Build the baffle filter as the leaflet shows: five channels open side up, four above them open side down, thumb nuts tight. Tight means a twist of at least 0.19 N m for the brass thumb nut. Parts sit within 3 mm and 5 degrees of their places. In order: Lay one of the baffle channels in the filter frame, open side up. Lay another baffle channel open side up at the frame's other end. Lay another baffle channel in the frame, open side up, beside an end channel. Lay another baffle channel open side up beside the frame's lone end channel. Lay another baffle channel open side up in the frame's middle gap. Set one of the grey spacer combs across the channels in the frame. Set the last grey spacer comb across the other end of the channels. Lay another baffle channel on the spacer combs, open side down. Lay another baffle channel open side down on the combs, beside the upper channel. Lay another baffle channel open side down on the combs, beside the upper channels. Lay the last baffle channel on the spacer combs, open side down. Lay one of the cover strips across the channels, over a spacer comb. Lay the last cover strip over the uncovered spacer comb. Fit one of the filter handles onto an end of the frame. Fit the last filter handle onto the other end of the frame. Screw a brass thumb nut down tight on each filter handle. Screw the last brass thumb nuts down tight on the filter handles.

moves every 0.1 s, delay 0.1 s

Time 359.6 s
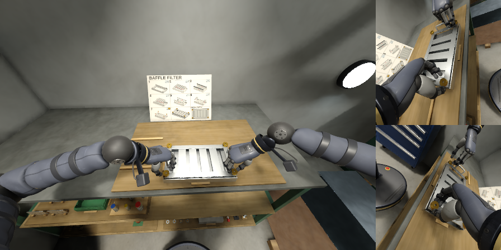C541 R549618319500600501400500498014t514532624i523565625m506558624r490543556l478542551e632560270 L479614316500600500425500434029t515475625i523431626m506431626r490460566l479461559e383582282

L500500499500492501500
hold
hold
L500499498
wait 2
L500501499
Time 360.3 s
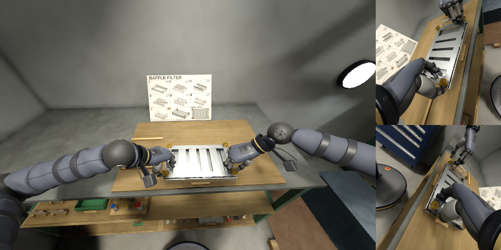C541 R549618319500600501400500498014t514532624i523565625m506558624r490543556l478542551e632560270 L479614316500600500430500429029t515475625i523431626m506431626r490460566l479461559e384583283

L500502498
L500503498
L500504498
L500504499
L500504499
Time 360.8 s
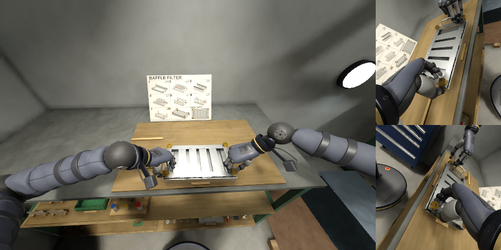C541 R549618319500600501400500498014t514532624i523565625m506558624r490543556l478542551e632560270 L479616316500600500430500429029t515475625i523431626m506431626r490460566l479461559e384584282

L500504498
L500504498
L500504498
L499503499
L499502499
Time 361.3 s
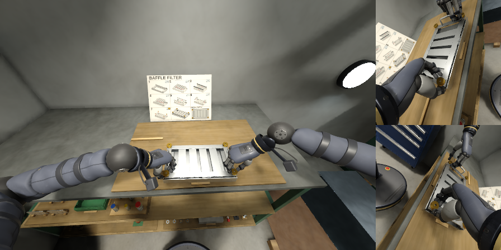C541 R549618319500600501400500498014t514532624i523565625m506558624r490543556l478542551e632560270 L479618316500600500430500429029t515475625i523431626m506431626r490460566l479461559e384585281

hold
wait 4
L500498498
hold
hold
L500499499
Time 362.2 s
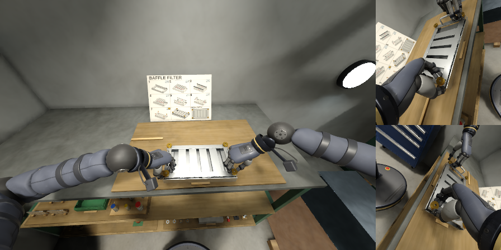C541 R549618319500600501400500498014t514532624i523565625m506558624r490543556l478542551e632560270 L479618316500600500430500429029t515475625i523431626m506431626r490460566l479461559e384585281

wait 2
Lt500494500i500505500m500505500
Lt500493500i500506500m500506500
Li500506500
Lt500499500i500501500m500506500
Lt501490497i499505498m500505498r500500499l500500499
Lt502480494i499510497m499509496r500500497l500500497
Lt502476491i498512496m499510494l501500497
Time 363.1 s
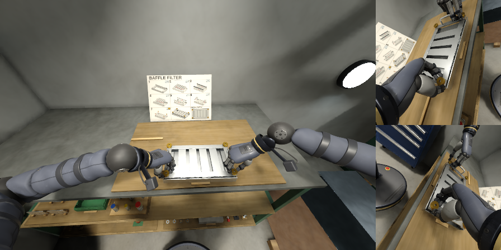C541 R549618319500600501400500498014t514532624i523565625m506558624r490543556l478542551e632560270 L479618316500600500430500429019t515470625i524436625m506436626r490460565l478461558e384585281

Lt502477492r500500497
Lt502477492i498512497m500511496r500500497l501499498
Lm500511496l501500498
Lt501482494i499510497m500509497r500500497l500500498
Lr500500497l500500498
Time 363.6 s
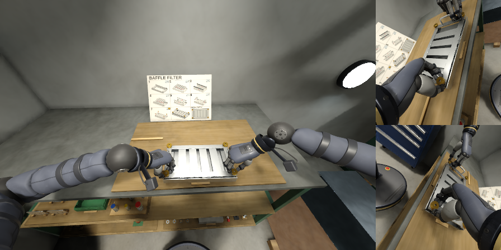C541 R549618319500600501400500498014t514532624i523565625m506558624r490543556l478542551e632560270 L479618316500600500430500429018t515469624i524436626m506437625r490460561l479460555e384585281

L500499499500501500500l500500498
L500499499500507500500t501481494r500499497l500499498
L500499499500513500500
L500499498500516499500
L500499498500517499500r500499499l500499499
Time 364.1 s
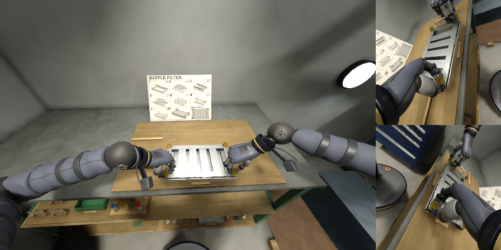C541 R549618319500600501400500498014t514532624i523565625m506558624r490543556l478542551e632560270 L479618316500600500419500441018t516469625i524436625m506437625r490459557l479459552e382583281

L501499498500517500500t500479493i498511497
L501499498501516500500t499477492i498513496m500509496r499499499l500499499e498492502
L501498497500511500500t498475490i498514495m500510495r499499499
Lt496474490
L501499497i498515495r500499499
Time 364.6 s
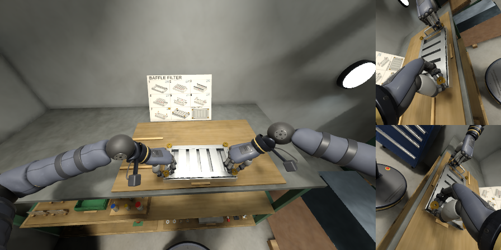C541 R549618319500600501400500498014t514532624i523565625m506558624r490543556l478542551e632560269 L479618316500600500408499460016t520469624i524436626m505439625r490458556l478458551e382580281

Lt495475490
L501498497501501499500
L501498497500507499500
L501499497500514500500t493475490m501509496r500499500
L501499497500518500500
L501498498500518500500
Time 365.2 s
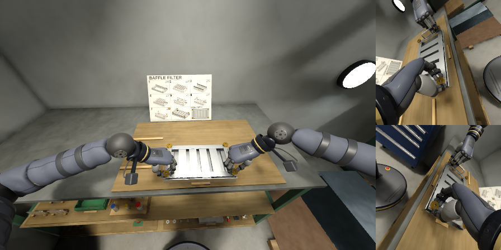C541 R549618319500600501400500498014t514532624i523565625m506558624r490543556l478542551e632560270 L479618316500600500404500472016t520468624i524436626m505438625r490457556l478458551e382580282

L501499498500517500500
L500499498500516500500t490475490
L500498498500511500500
Lt487475490
L500499499i498512496
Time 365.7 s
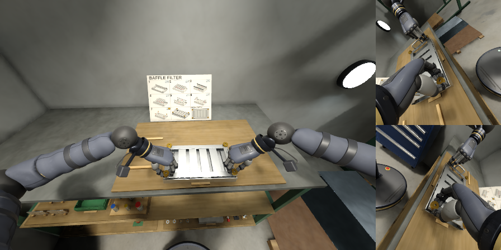C541 R549618319500600501400500498014t514532624i523565625m506558624r490543556l478542551e632560270 L479618316500600499400500497015t521468624i524438625m506437625r490457556l478458551e384580284

hold
Lt487476489m500511495
R500500495499505500500
R500500495499511500500
R500500495499513500500
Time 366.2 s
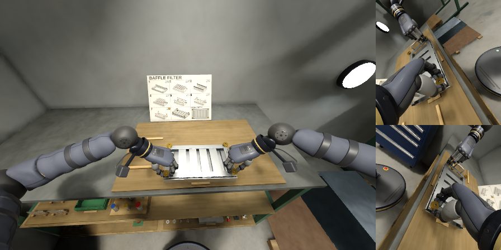C541 R549618319500600501400500506015t514532624i523565625m506559625r490543556l478542551e632560268 L479618316500600499400500497016t519468624i523438625m505437625r490457556l478458551e384580284

R500500495499512500500
R499500496499507499500
hold
R499500497500501500500 Lt489476490i499509497m501512495
hold
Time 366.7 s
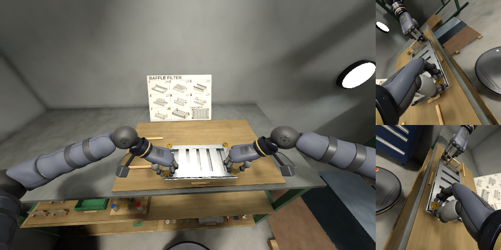C541 R549618319500600501401500517016t514531624i523565625m506560625r490543556l478542551e633559267 L479618316500600499400500497016t519468624i523439625m505437625r490457556l478458551e384580284

hold
R500500499500500500500
hold
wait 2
R500500500500500500500
hold
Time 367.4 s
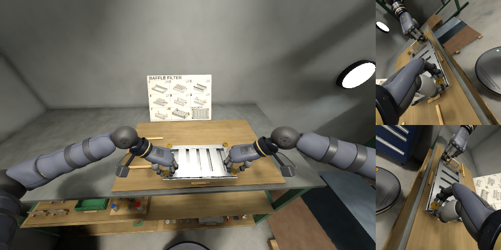C541 R549618319500600501401500516016t515532624i523565625m506560625r490543556l478542551e633559267 L479618316500600499400500497016t519468624i524439625m506436625r490457556l478458551e384580284

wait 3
Rt509519493i499485495m499498499 Lt496482494i499506498m500509497
Rt503506499i500495499m500499500 Lt496494498i500502499m500503499
Rt500499500i500501500m500501500 Lt500501500i500499500m500499500
Rt500498500i499502500m501503500 Lt499502500i500498500m500498500
R500500498t501497500i499503500m500504500 Lt499503500i500497500m500497500
Rt501496500i499504500m500505500 Lt498504500i500496500m500496500
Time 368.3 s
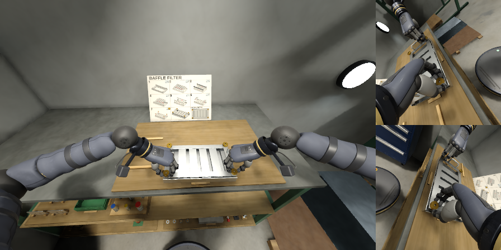C541 R549618319500600501401500517020t515529624i523567626m506560625r490543556l478542551e633560267 L479618316500600500400500497020t520471624i524437625m506434625r490457556l478458551e384580285

Rt501494500i500505500m500509501r500500503l500498504 Lt496505500i500495500m500495500r500502503l501502502
Rt500496500i501502500r500499504l500499503 Lm500498500r500503504l500501503
Rt499498500i501499500r500498507l501498506 Lt497502500r500502507l501502506
Rt499500500r500499504l501499503 Lr500500505l500501505
Rr500501504l500500502 Lt499500500r500500503l500501502
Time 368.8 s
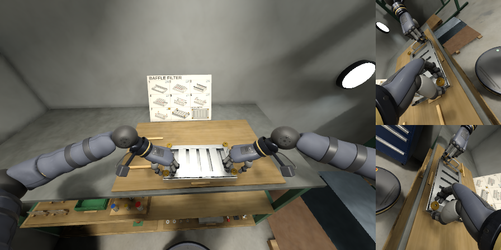C541 R549618319500600501401500516031t516524624i523570626m506570626r490541561l478540555e633560267 L479618316500600500400500497030t516476624i524431625m506431625r490460561l479460555e384580285

Rr500500502l500500502 Lt499500500r500500502l500500502
Rr500500502 Lr500500502
Lr500500502
Rr500500501l501500502 Lr500500502l500500501
Rr500499501 Ll500500501
hold
Rr500499501
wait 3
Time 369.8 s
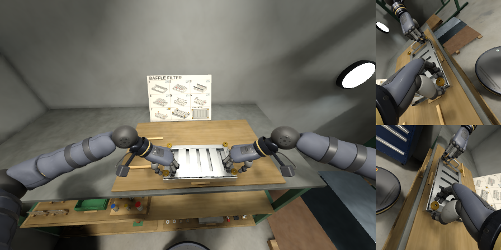C541 R549618319500600501401500516031t515524624i523569626m506570626r490540566l479539559e633559267 L479618316500600500400500497030t515476624i524431625m506431625r490459566l478460559e384580285

hold
L500500501
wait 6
R500500500500497500500 L500500500500497500500
R500500498499484499500 L500500500500480500500
R499500497499469499500 L499501499500462501500e495511487
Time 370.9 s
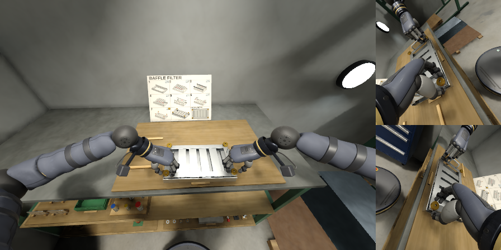C541 R549618319500600501401500512031t515524624i523569626m506570626r490540566l479539559e632560268 L479618316500600500400500492030t515476624i524431625m506431625r490459566l478460559e383580284

R498500498499461500500 L499500499500453500500
R499500500499459500500 L500500500501452500500
R500500500500459500500 L501499500501467500500
R500500500500459500500e479500531 L501499500
R500500501500472500500
